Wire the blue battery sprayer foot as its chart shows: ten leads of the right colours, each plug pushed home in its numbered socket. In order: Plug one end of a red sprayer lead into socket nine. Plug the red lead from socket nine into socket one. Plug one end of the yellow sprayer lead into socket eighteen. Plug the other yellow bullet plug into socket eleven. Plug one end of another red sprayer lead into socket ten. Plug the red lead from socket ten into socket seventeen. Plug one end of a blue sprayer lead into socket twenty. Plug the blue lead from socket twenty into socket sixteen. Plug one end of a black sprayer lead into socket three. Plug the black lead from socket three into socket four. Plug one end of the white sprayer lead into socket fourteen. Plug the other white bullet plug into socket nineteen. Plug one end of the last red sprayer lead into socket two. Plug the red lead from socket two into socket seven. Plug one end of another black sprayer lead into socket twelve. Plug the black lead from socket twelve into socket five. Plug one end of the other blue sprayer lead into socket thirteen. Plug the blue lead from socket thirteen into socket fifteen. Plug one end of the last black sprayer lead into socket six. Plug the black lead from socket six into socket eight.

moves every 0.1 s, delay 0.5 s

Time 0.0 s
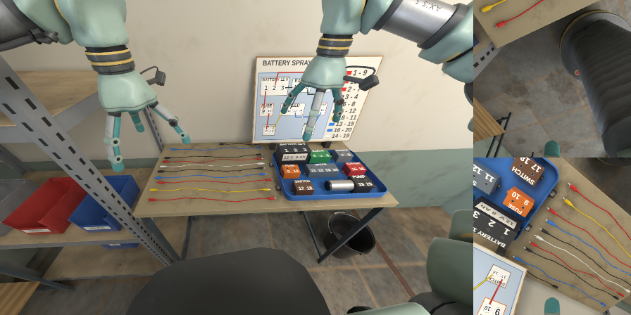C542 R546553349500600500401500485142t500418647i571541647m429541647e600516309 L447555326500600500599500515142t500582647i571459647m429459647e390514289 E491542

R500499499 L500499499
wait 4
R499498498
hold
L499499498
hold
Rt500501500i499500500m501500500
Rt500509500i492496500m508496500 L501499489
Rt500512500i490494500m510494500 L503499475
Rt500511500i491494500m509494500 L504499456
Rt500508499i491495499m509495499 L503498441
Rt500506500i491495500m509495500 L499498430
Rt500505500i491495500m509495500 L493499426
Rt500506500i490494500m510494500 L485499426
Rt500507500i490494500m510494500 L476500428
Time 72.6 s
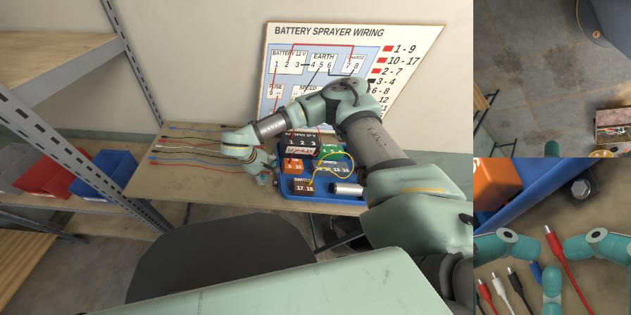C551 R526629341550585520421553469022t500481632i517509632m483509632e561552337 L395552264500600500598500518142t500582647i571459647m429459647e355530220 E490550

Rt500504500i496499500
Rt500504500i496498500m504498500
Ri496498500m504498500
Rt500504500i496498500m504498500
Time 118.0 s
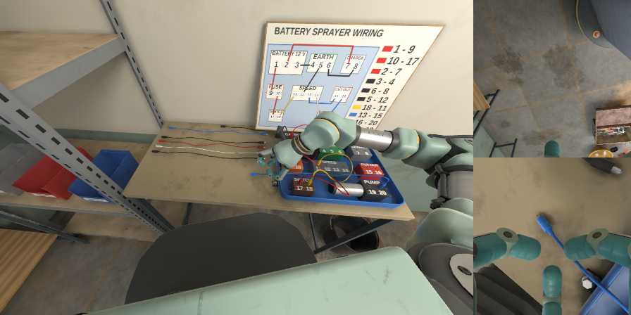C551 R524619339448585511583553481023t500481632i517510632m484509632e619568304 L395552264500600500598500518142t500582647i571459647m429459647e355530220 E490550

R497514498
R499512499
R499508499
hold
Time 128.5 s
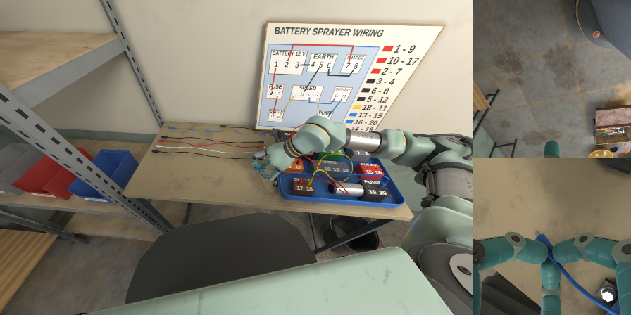C551 R519621338449585514582553477006t500487631i509504633m491504633e616570308 L395552264500600500598500518142t500582647i571459647m429459647e355530220 E490550

R564454499472536501500
R575468499472536500500
R581483499473537499500
R584492499473537498500
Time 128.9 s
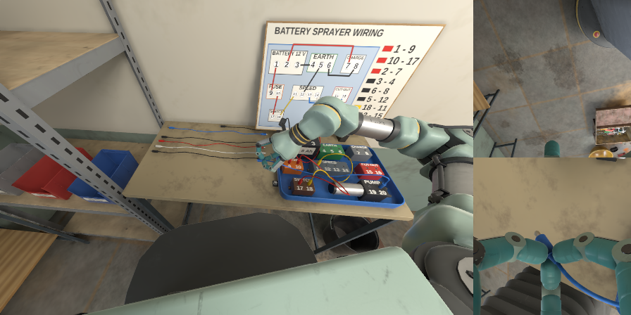C551 R522607338450586511573548451006t500487631i509504633m491504633e616565309 L395552264500600500598500518142t500582647i571459647m429459647e355530220 E490550

R585497499473537497500
R585498499473537497500
R585499499474537496500
R585499499474537495500
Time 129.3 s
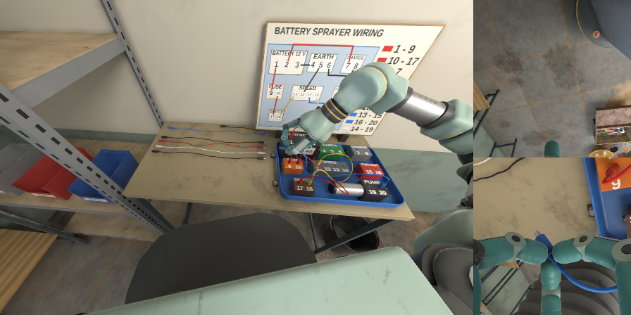C551 R541593338452588503546528416006t500487631i509504633m491504633e625557300 L395552264500600500598500518142t500582647i571459647m429459647e355530220 E490550

R585500499475537494500
R585501499475537493500
R585503499475538492500
R584504500475538491500
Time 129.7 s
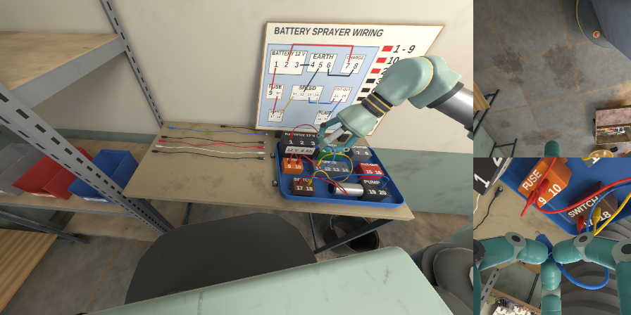C551 R568592338454589496509500400006t500487631i509504633m491504633e633554285 L395552265500600500598500518142t500582647i571459647m429459647e355530220 E490550

R582510500475538490500
R576519500476536490500
R557534499480530491500
R535546499485522493500
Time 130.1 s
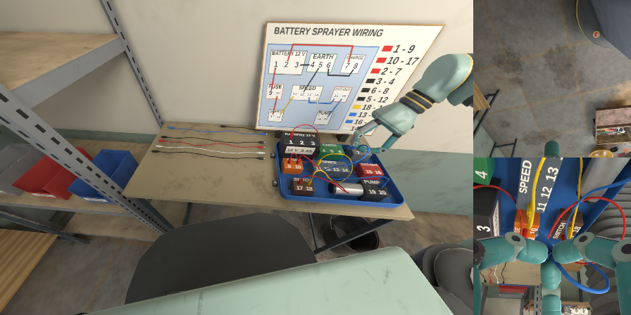C551 R594592338456589490468474409006t500487631i509504633m491504633e636552277 L395552265500600500598500518142t500582647i571459647m429459647e355530220 E490550

R516548499491513495500
R505542499
R501527499499502498500
hold
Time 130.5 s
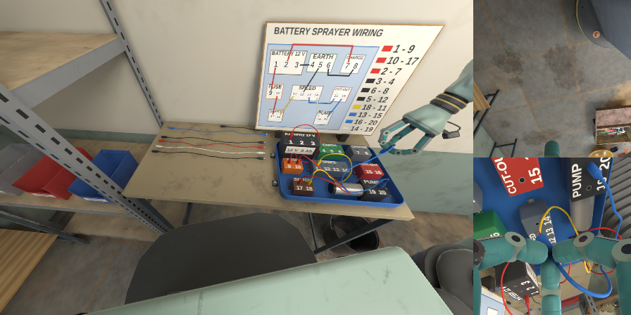C551 R620595338459589483433457439006t500487631i509504633m491504633e636552278 L395552265500600500598500518142t500582647i571459647m429459647e355530221 E490550

hold
hold
hold
hold
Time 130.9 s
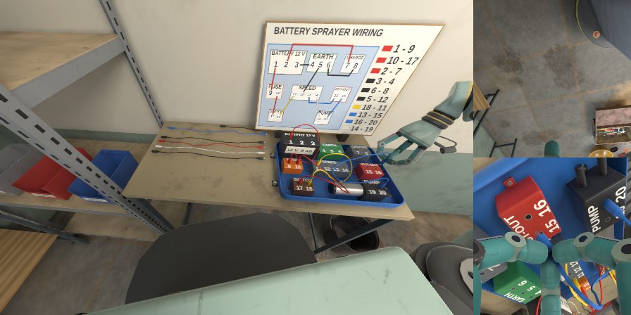C551 R626610338460589480423455455006t500487631i509504633m491504633e635556281 L395552265500600500598500518142t500582647i571459647m429459647e355530220 E490550

hold
hold
R499498499
hold
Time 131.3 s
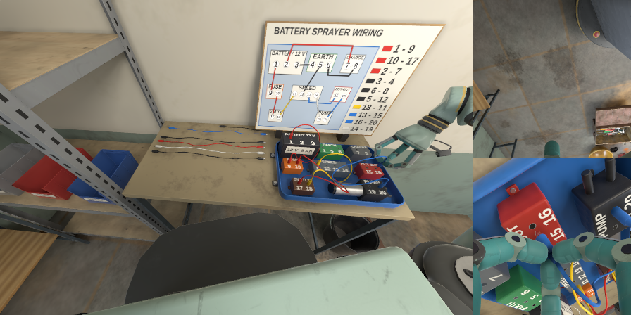C551 R626612338461590480423456455006t500487631i509504633m491504633e635556281 L395552265500600500598500518142t500582647i571459647m429459647e355530220 E490550

hold
R499501499t500504498i491496494m509496494
R499504499501500499500
R499506499
R499505499t500504498
R499504499
R499504499
R500503499
R501503499
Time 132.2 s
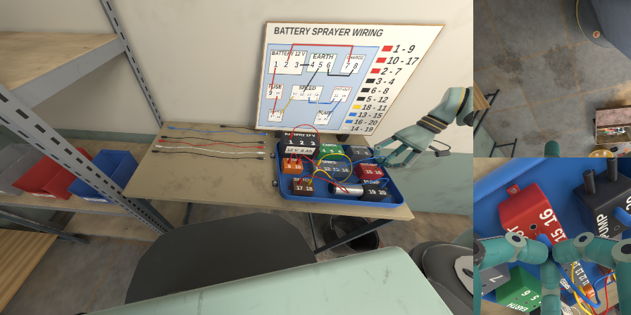C551 R626613338461590480422456455006t500487631i509504633m491504633e635557281 L395552265500600500598500518142t500582647i571459647m429459647e355530220 E490550

R501503500
R502502500
R503502501
R504502501e499498506
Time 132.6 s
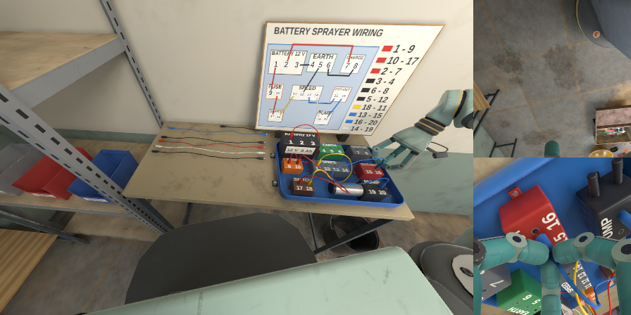C551 R626615338461590481422457454005t500488631i509504634m491504634e635557281 L395552265500600500598500518142t500582647i571459647m429459647e355530220 E490550

R505502501
R505502501
R504502501502500496500
R502503500504500492500
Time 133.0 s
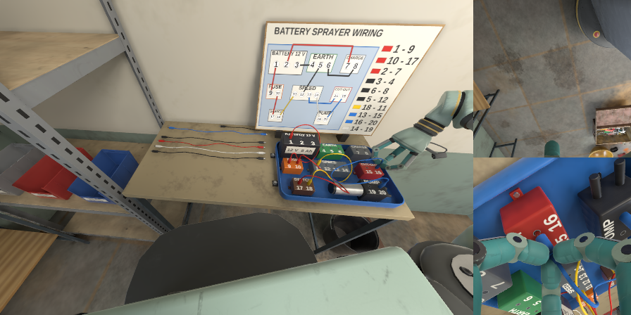C551 R627615339461590481422457454005t500488631i509505634m491504634e635557281 L395552265500600500598500518142t500582647i571459647m429459647e355530221 E490550

R501502499506500487500
R500502498508500484500
R499503498509500481500
R499503498510500480500
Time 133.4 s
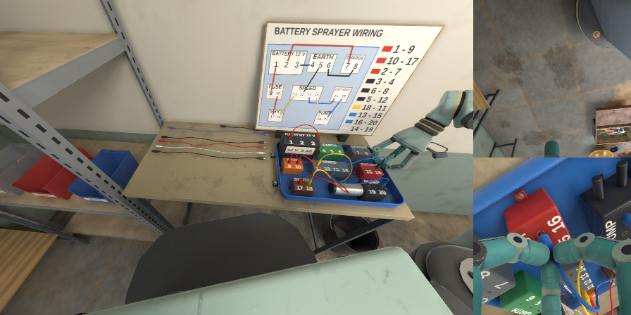C551 R628615339461590481422457454005t500488631i509505633m491504634e635557282 L395552265500600500598500518142t500582647i571459647m429459647e355530221 E490550

R500503498511500479500
R500504498510500480500
R500503498508500485500
hold
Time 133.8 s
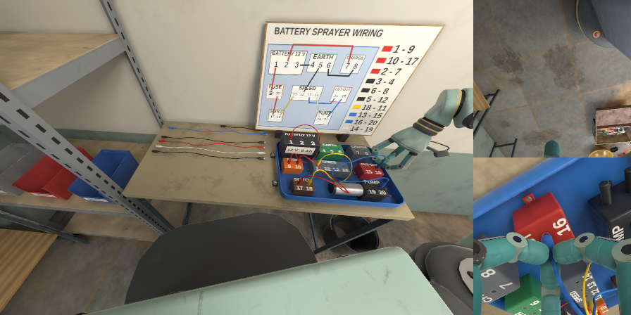C551 R628616340471595485418467453005t500488631i509505633m491504633e636555279 L395552265500600500598500518142t500582647i571459647m429459647e355530221 E490550

R501503499
hold
hold
R501504498t500507495i489495493m511496493
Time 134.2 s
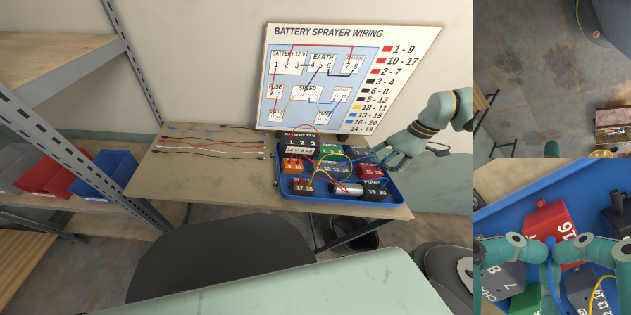C551 R628616340495600497413494450005t500487632i509504632m491503632e638554272 L395552265500600500598500518142t500582647i571459647m429459647e355530221 E490550

R500504497t500511492i484492488m517493488
R500506497t500513491i482491485m519492485
R500507498m519491485
R501509498
R501510498
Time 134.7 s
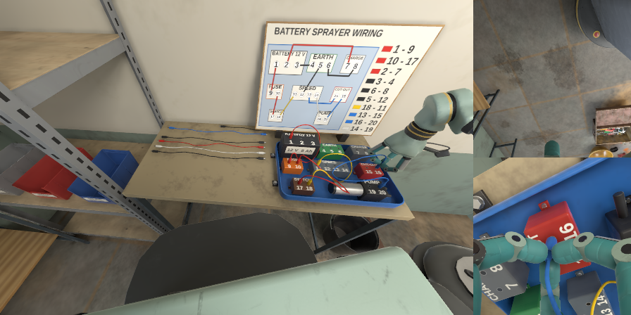C551 R628616340500600500413500450005t500487632i509504632m491503632e639553270 L395552265500600500598500518142t500582647i571459647m429459647e355530221 E490550

R501511498
R502510499
hold
hold
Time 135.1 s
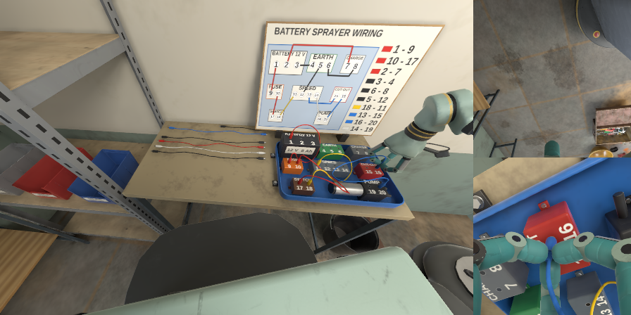C551 R628616340500600501413500450005t500487632i509504632m491503632e639553270 L395552265500600500598500518142t500582647i571459647m429459647e355530221 E490550

hold
hold
R501503499t500506496i490495493m511495493
R500499499t500500501i499500500m501500500
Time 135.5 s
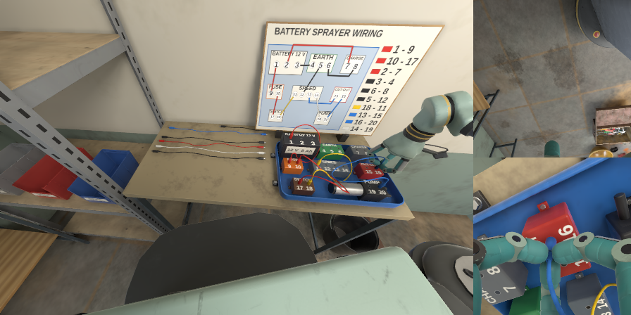C551 R628617340500600501413500450005t500487632i509504632m491503632e639553270 L395552265500600500598500518142t500582647i571459647m429459647e355530221 E490550

R500498499t500498500i501501500m499501500
R500497499t500497500i503502500m497502500
R500496499t500495500i504502500m496502500
R500492499t500494500i508504500m493504500
R503481501t500497500i506504500m494504500
R508467504m496504500
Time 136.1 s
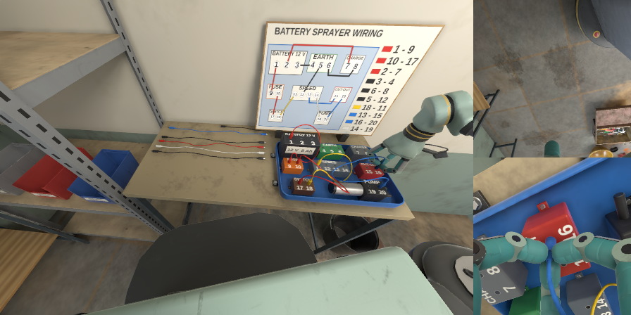C551 R628617339500600500413500450006t500487632i509504633m491503632e639553270 L395552265500600500598500518142t500582647i571459647m429459647e355530221 E490550

R513450508
R511439511500500499500
R488440511501501497500
R460448511502502494500
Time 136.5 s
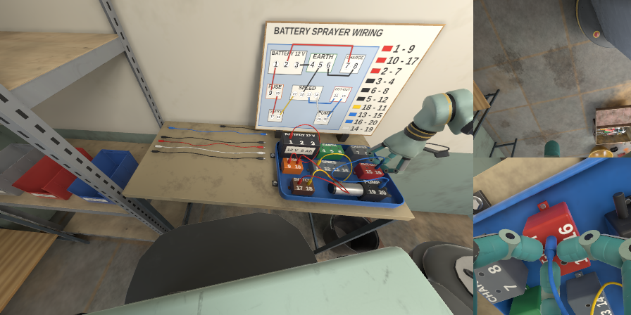C551 R628616339500600500413500450017t500481632i514507632m486506632e639553270 L395552265500600500598500518142t500582647i571459647m429459647e355530221 E490550

R432463510503503491500
R418474510503504490500
R411482509503505490500e479492548 Le500500501
R409484509503505491500e472483554
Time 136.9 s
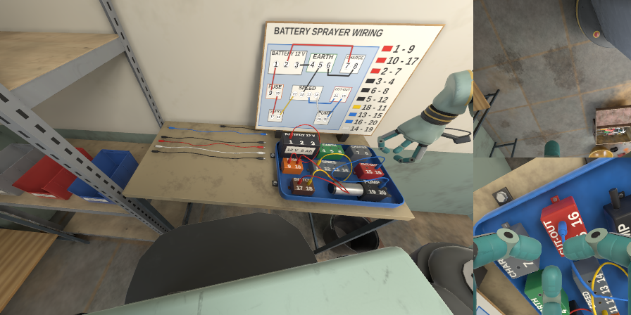C551 R631601342500600500413500450022t500481632i517509632m484509632e638552272 L395552265500600500598500518142t500582647i571459647m429459647e355530221 E490550

R410485509504504491500e465473558
R410485509504504491500e458466560
R410485509504504490500e450461561
R410485509504504491500e439455561
